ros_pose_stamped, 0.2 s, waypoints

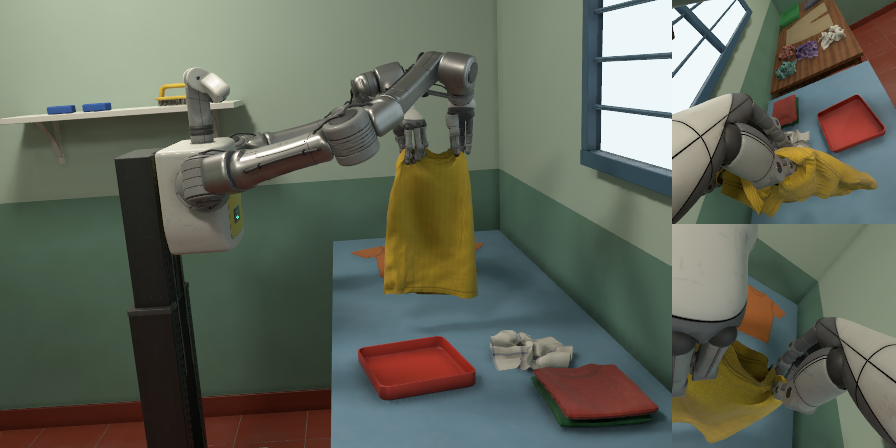R 727 -81 1268, 0 0 -100, 25 97 0, 3, tips 18 44 132, 25 63 135, 6 64 135, -11 58 131. L 598 -84 1259, 0 0 -100, -37 93 0, 2, tips 17 -43 133, 24 -61 135, 6 -62 135, -11 -57 131. Base. Camera 406 -1787 1482, 0 98 -22, 100 -1 -7
right_pose: {position: {x: 0.7270, y: -0.0813, z: 1.2679}, orientation: {x: -0.124, y: -0.992, z: 0.002, w: 0.001}}
right_gripper: {position: 0.0033}
right_thumb: {thumb_x: 0.0176, thumb_y: 0.0438, thumb_z: 0.1324}
right_index: {index_x: 0.0254, index_y: 0.0631, index_z: 0.1347}
right_middle: {middle_x: 0.0064, middle_y: 0.0636, middle_z: 0.1349}
right_ring: {ring_x: -0.0109, ring_y: 0.0581, ring_z: 0.1311}
left_pose: {position: {x: 0.5981, y: -0.0839, z: 1.2585}, orientation: {x: -0.191, y: 0.982, z: 0.001, w: 0.001}}
left_gripper: {position: 0.0022}
left_thumb: {thumb_x: 0.0174, thumb_y: -0.0434, thumb_z: 0.1331}
left_index: {index_x: 0.0242, index_y: -0.0613, index_z: 0.1353}
left_middle: {middle_x: 0.0060, middle_y: -0.0622, middle_z: 0.1347}
left_ring: {ring_x: -0.0110, ring_y: -0.0572, ring_z: 0.1312}
base: {forward: 0.0000, left: 0.0000, turn_left: 0.000}

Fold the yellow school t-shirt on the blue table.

right_pose: {position: {x: 0.7264, y: -0.0828, z: 1.2682}, orientation: {x: -0.124, y: -0.992, z: 0.002, w: 0.001}}
right_gripper: {position: 0.0000}
right_thumb: {thumb_x: 0.0176, thumb_y: 0.0548, thumb_z: 0.1284}
right_index: {index_x: 0.0239, index_y: 0.0545, index_z: 0.1316}
right_middle: {middle_x: 0.0062, middle_y: 0.0596, middle_z: 0.1331}
right_ring: {ring_x: -0.0110, ring_y: 0.0585, ring_z: 0.1311}
left_pose: {position: {x: 0.5975, y: -0.0854, z: 1.2588}, orientation: {x: -0.191, y: 0.982, z: 0.001, w: 0.001}}
left_gripper: {position: 0.0000}
left_thumb: {thumb_x: 0.0185, thumb_y: -0.0557, thumb_z: 0.1288}
left_index: {index_x: 0.0230, index_y: -0.0527, index_z: 0.1321}
left_middle: {middle_x: 0.0063, middle_y: -0.0583, middle_z: 0.1332}
left_ring: {ring_x: -0.0110, ring_y: -0.0573, ring_z: 0.1312}
base: {forward: 0.0015, left: 0.0030, turn_left: 0.001}
